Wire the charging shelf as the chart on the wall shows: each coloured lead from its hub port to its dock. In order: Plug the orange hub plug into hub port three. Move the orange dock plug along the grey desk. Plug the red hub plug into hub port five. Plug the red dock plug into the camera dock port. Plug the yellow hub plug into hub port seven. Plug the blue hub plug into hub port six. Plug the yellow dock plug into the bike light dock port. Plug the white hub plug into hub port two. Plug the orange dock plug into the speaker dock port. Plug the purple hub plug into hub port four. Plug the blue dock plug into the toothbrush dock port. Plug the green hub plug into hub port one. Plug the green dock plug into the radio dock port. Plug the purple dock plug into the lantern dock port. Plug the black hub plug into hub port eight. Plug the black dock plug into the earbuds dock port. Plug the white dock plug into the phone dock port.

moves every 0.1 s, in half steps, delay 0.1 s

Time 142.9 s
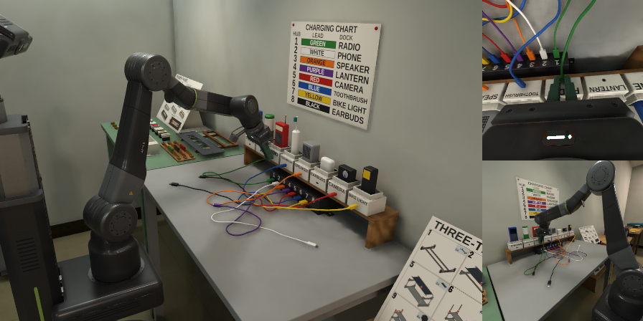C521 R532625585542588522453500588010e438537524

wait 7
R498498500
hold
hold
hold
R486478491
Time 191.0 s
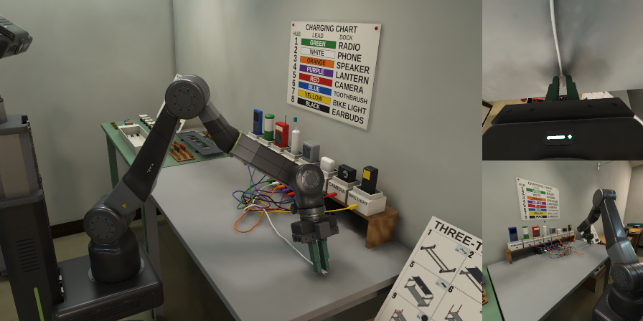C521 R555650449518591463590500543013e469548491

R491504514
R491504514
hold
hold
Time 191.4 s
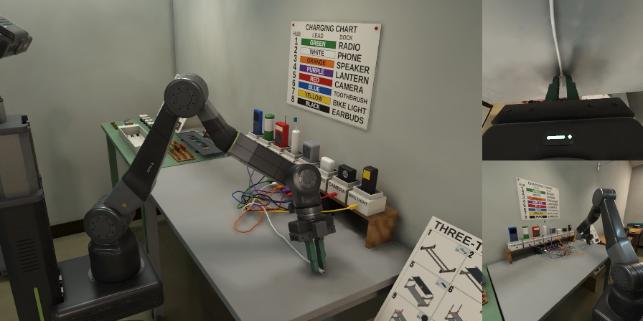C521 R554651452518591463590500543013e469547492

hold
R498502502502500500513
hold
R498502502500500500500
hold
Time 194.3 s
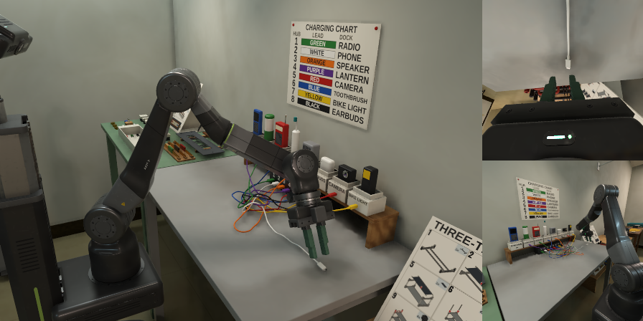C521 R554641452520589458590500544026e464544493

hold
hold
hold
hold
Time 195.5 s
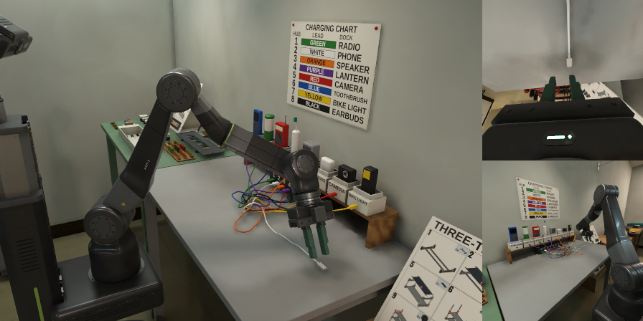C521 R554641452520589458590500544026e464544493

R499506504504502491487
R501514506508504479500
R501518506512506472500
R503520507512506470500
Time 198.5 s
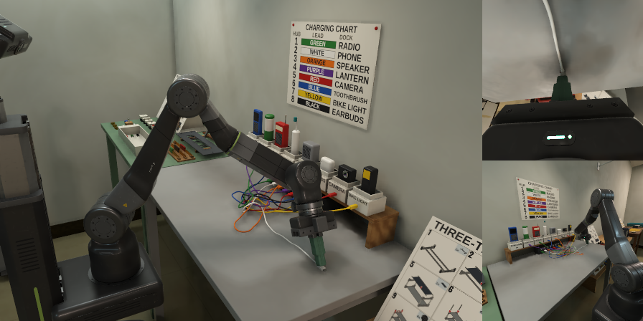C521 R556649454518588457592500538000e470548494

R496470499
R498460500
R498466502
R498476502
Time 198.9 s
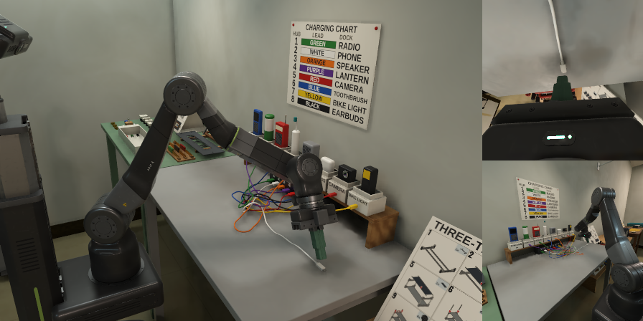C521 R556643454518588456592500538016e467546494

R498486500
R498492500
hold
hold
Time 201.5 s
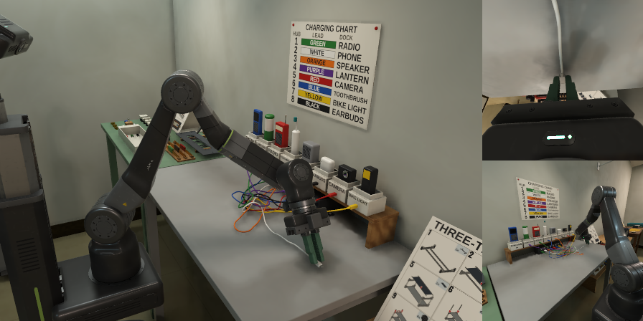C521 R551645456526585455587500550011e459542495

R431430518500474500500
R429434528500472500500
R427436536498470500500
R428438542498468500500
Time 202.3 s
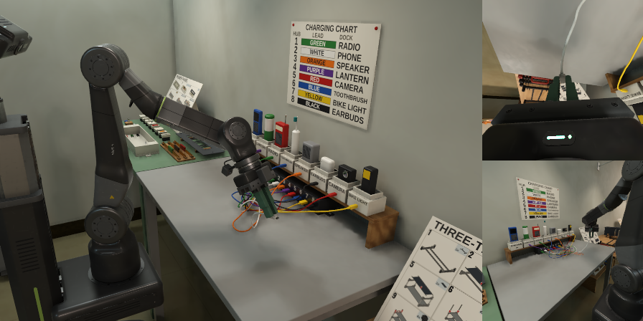C521 R521618471545584471554500584011e408530495

R435458574500462500500
R442466582500460500500
R445472589500458500500
R448478591502460500500
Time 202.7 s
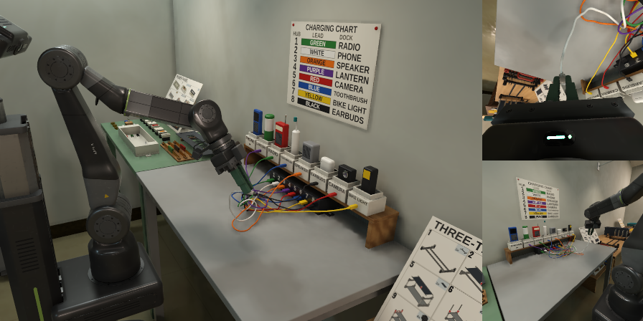C521 R507609487553584484528501596011e387532489

R464486566502472500500
R486494530
hold
hold
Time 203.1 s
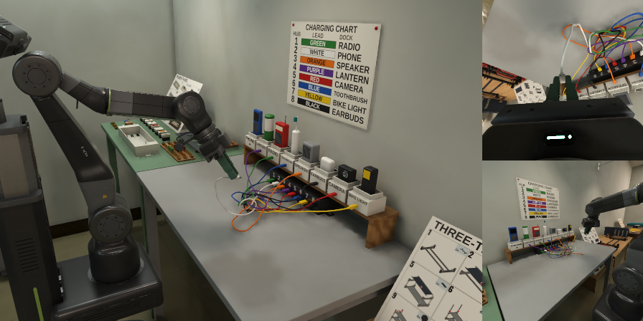C521 R500606498554584493512500599011e382534484

hold
R500500500500498500500
hold
hold
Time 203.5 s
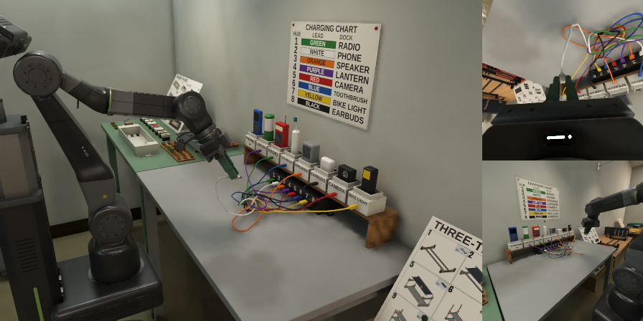C521 R500607498554584494511500599011e382534484

hold
hold
R504500501
hold
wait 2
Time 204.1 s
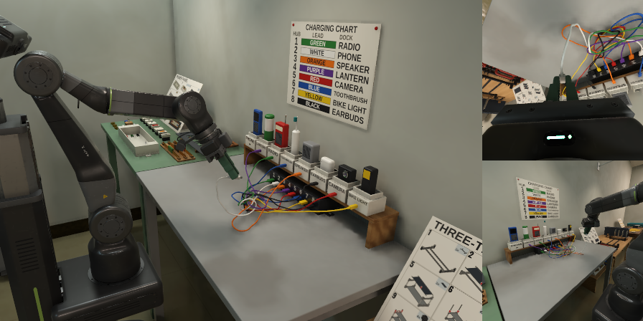C521 R501607498554584494511500599011e382534484

R502502529500492500500
R504504558500484500500
R505506583500476498500
R504506601502470498500
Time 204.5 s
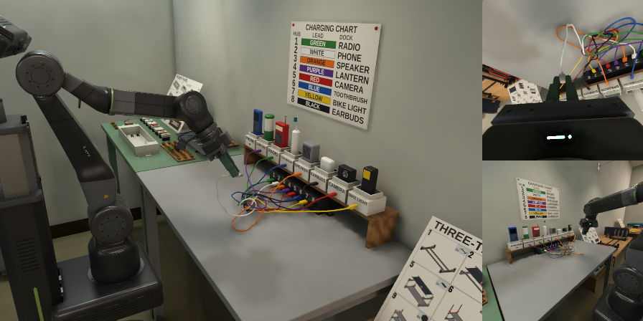C521 R501607506555584498503500600011e385533482

R500508608502468500500
R500508608502470500500
R496508607502474498500
R492508607502476498500
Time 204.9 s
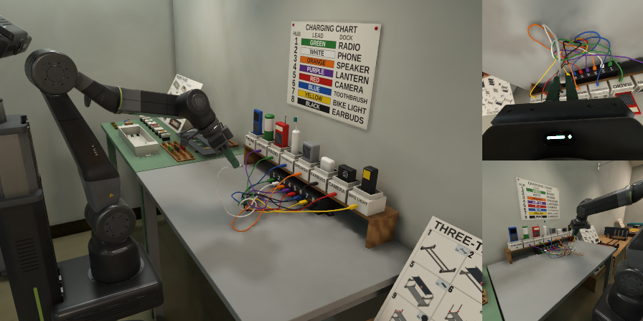C521 R501609530555583510481500598011e394532482

R488508606500480500500
R486508605500482500500
R486508605502484500500
R485508601502484500500
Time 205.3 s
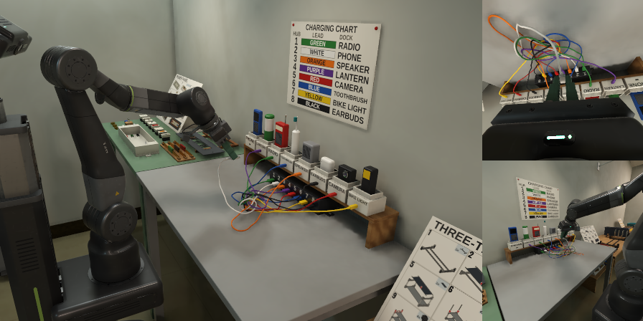C521 R499610553553583518467501594011e403530487

R486508597502486500500
R488508589502488500500
R489506582502490500500
R489506573502494500500
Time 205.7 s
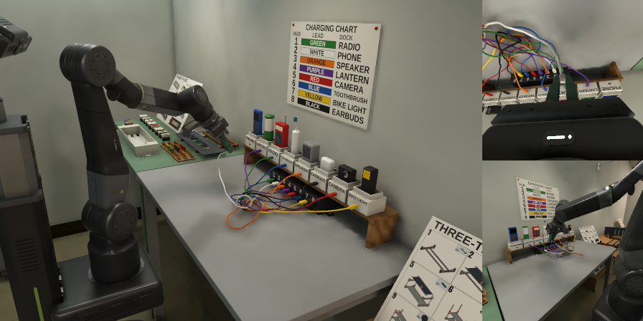C521 R496612573551583523458500591011e410530497

R489506565500496500500
R490504557500496500500
R491504551
R492504549502498500500
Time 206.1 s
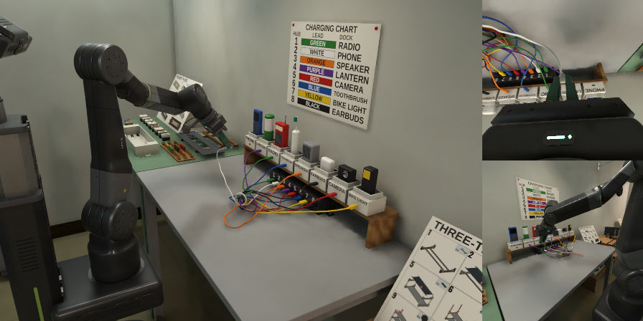C521 R493613587550583525455500590011e414530505

R492504547502498500500
R492504547
R493502542500498498500
R495502534
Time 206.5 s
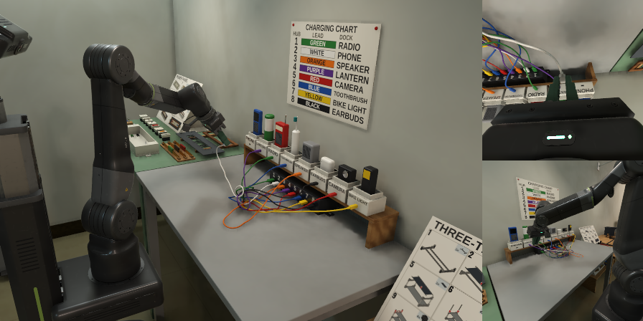C521 R492615598550583526455500589011e417531512

R496500518502498500500
hold
hold
hold
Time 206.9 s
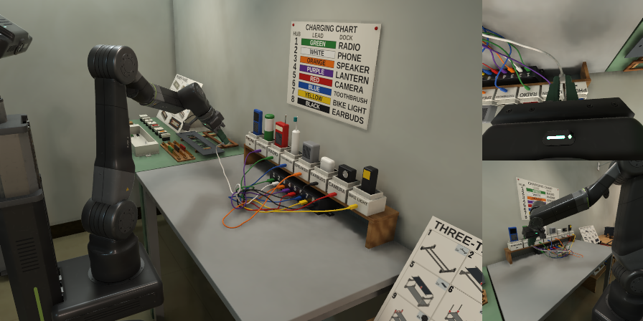C521 R491615602550582527453499589011e417532514

hold
hold
hold
R499498496
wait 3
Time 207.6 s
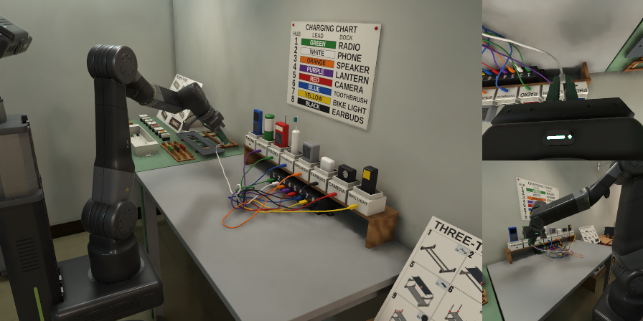C521 R491615601550582527453499589011e417532513

R506504511
R511508525
R513510533
R513510533
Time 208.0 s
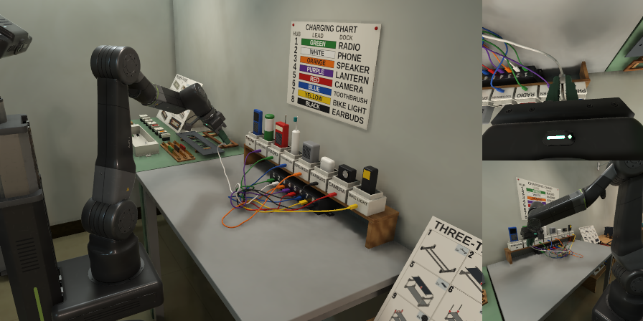C521 R493616606550582527454499589011e419533518

R513512533
R513510533
R513510533
R516510532
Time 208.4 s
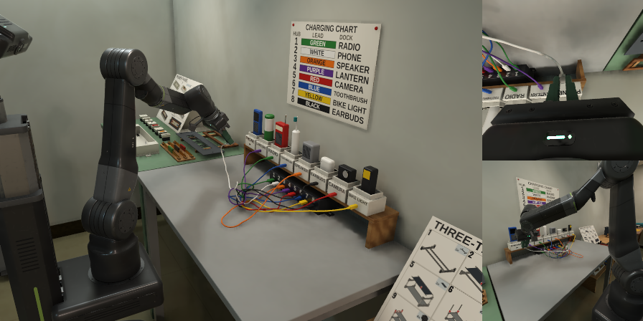C521 R496619614550582527454500589011e422535526

R521512529
R524512523
R527510518
R530510512
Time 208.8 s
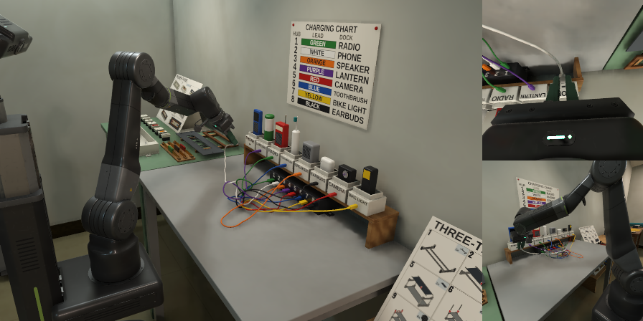C521 R501622619550582527454499589011e426538533

R531510510
R529510510
R525506509
R519504508
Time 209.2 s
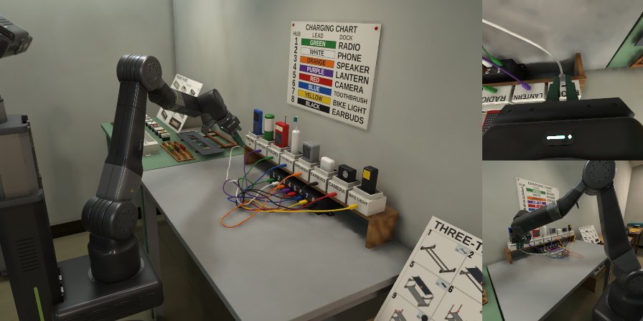C521 R508624622550582527453499589011e430540537

R510500502
R502498498
hold
hold
R506498501500500498500
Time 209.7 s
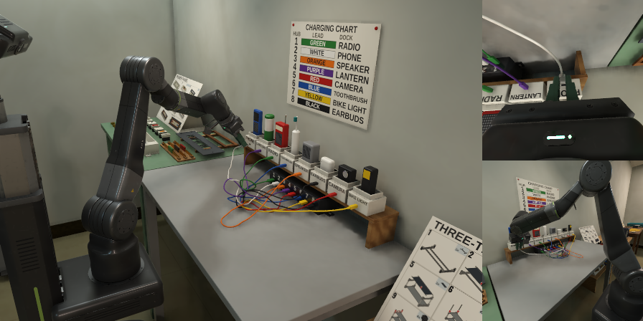C521 R509625623550582527453499589011e430541538

R511498504501500496500
R511498504
R510498502
R508498502
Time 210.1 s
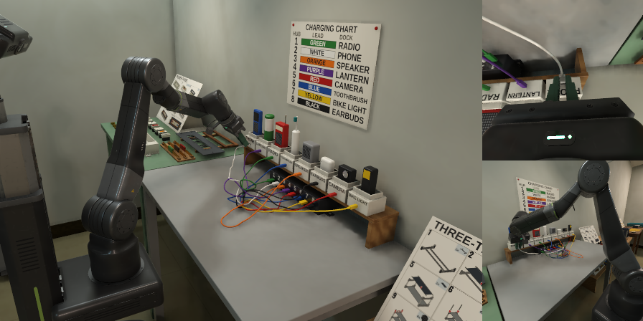C521 R511625624551582527453500589011e431542540

R506498501
R506498501
hold
hold
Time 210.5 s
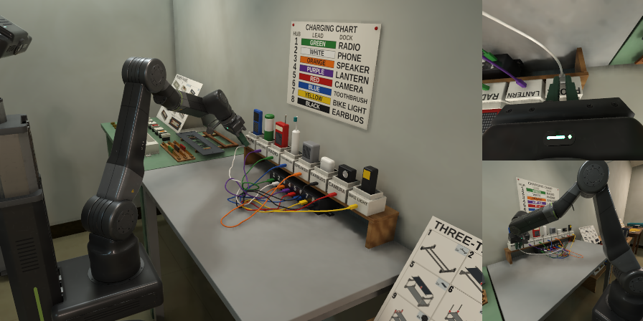C521 R511625624551582527453500588011e432542540

hold
hold
hold
R508498502
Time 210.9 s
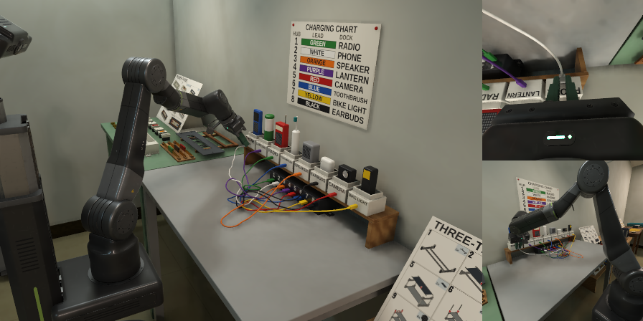C521 R511625624551582527453500588011e432542540

R511498504
R515498505
R517498508
R515498507
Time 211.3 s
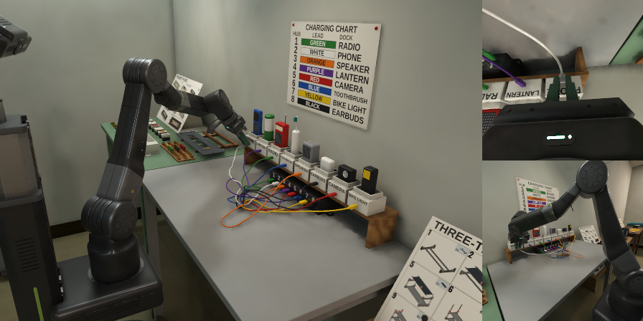C521 R512624625550582526454500589011e432543541

R511498504503500496500
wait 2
R508498502
R502498500
R500498498
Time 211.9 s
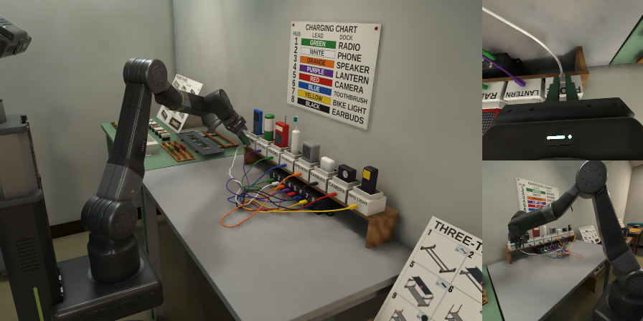C521 R512624625550582527454500589011e432542540

R498498498
hold
hold
hold
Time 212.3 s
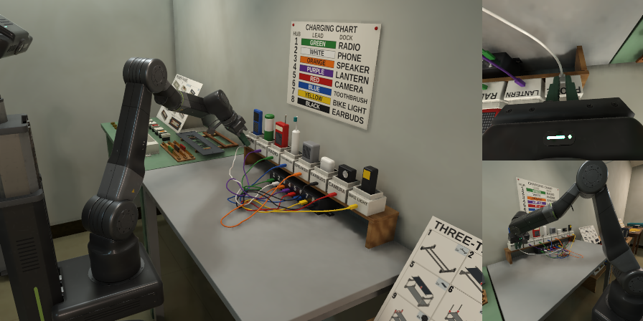C521 R512625625552581527454500589011e432542540

hold
R498498498
hold
hold
hold
R500498498500500500510
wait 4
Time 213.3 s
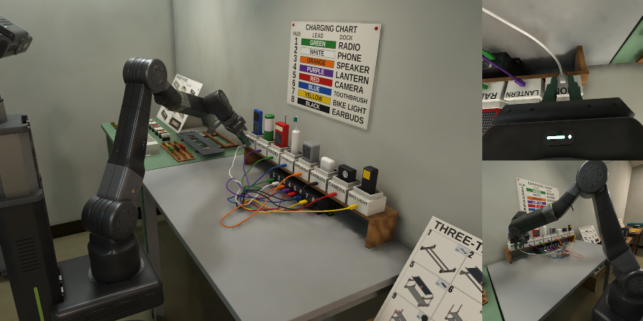C521 R512625625551581527454500589021e432542540

hold
R488478491
R478458479500500500540
R484452448500500500540
R501460418500500500540
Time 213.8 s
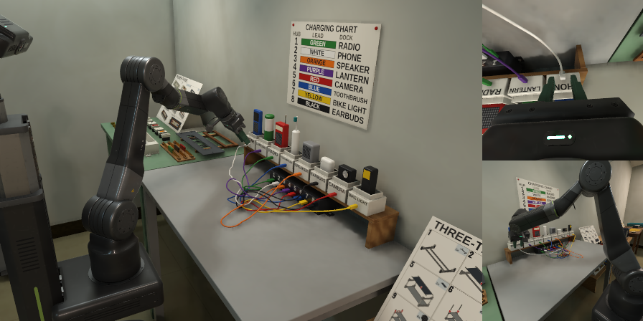C521 R510619622552581527453500588053e429539534

R512464402500500500540
R515466399500502502528
R517468397
R517470397
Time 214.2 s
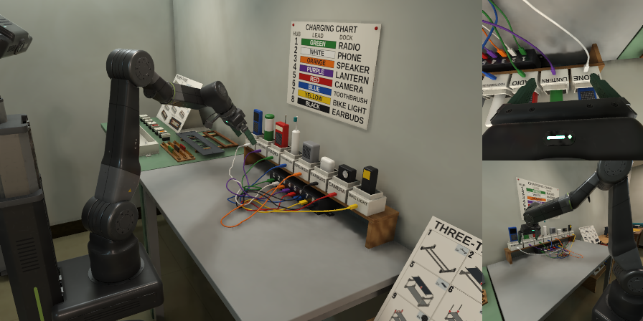C521 R512611601551582527454500589109e424533518

R517470399
R517470399498500502500
R517470399
R517470397
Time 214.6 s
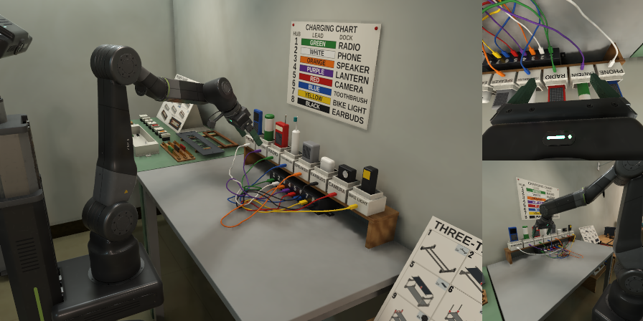C521 R516605579550582527454500589109e418530505

R517468397
R517470399
R516472403498500502500
R515472409
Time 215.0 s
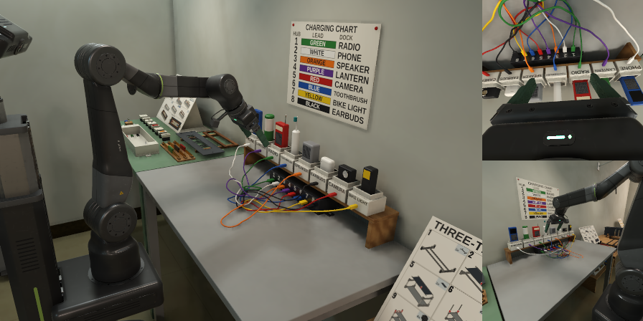C521 R520599556550582527454500589109e411530497

R512480433
R507488458
R504494480
R502496492
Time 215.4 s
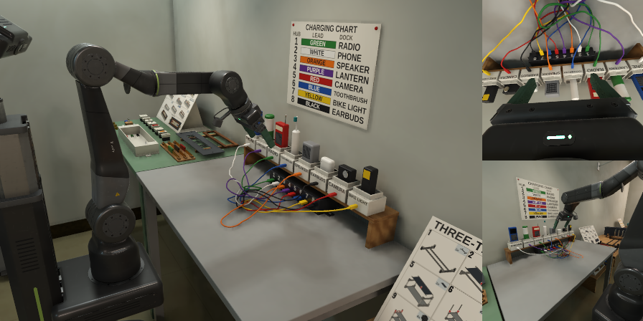C521 R522595543550583526453500588109e409530495

hold
hold
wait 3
R500502500
hold
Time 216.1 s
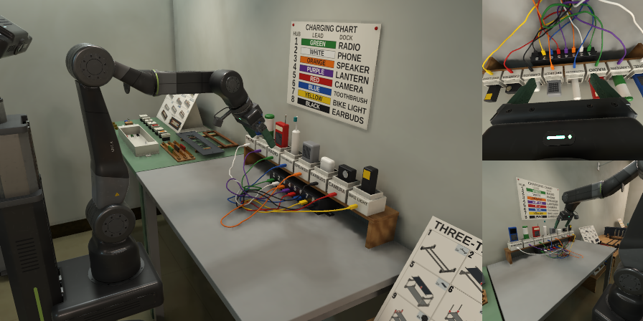C521 R523595543550583526454500589109e409530495

hold
hold
hold
hold
